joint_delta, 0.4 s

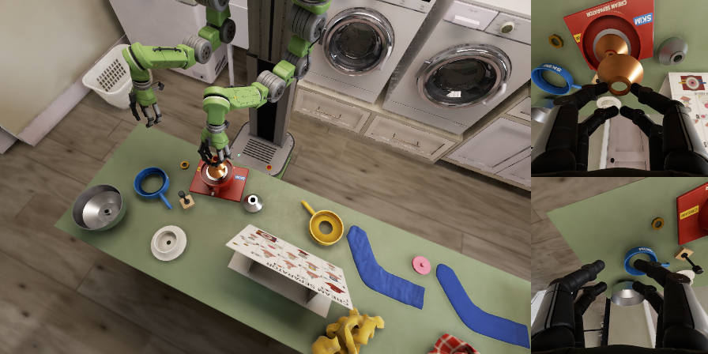R joints 6 -9 90 44 47 -134 -35, 577 -261 244, 32 -7 -95, 22 98 0, 40, tips 18 -28 147, 18 28 147, -18 27 146, -18 -28 146. L joints -15 10 67 47 44 -132 -31, 626 70 236, 34 -1 -94, 4 100 0, 28, tips 18 21 147, 18 -23 147, -18 -8 142, -18 8 142. Torso joints 771. Base. Camera 981 417 1080, -40 -15 -90, -41 91 3

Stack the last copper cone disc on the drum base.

R500500500500500500500501t500500500i500501500m500500500r500500501 L484493481515494526460485t500491497i500515494m500499500r500501500 B500500500
